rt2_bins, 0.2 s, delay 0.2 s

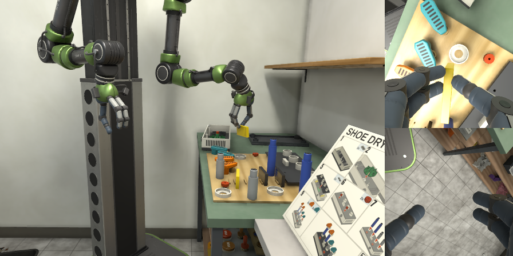R 199 -219 217, 37 0 -93, 93 0 37, 60, tips 0 -39 145, 12 38 146, -12 38 146. L 369 304 174, -14 4 -99, 46 89 -3, 7, tips 0 12 145, 12 -13 146, -12 -12 146. Base. Camera 932 -730 396, -61 76 -21, 78 63 1

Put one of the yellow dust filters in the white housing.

0 128 128 128 128 128 128 134 128 128 128 128 128 128 128 128 128 103 157 125 128 127 154 255 128 128 128 128 128 128 128 128 128 128 128 128
